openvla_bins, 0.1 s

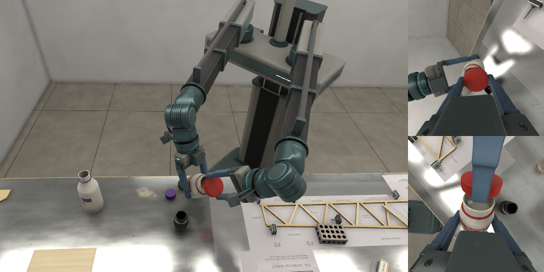R -21 151 867, 16 85 50, -66 47 -59, 67. L 31 137 796, -59 18 79, 44 89 13, 56. Camera 772, 6 -74 -67

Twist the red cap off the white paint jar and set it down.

124 127 127 124 132 132 182 137 138 125 120 133 126 148
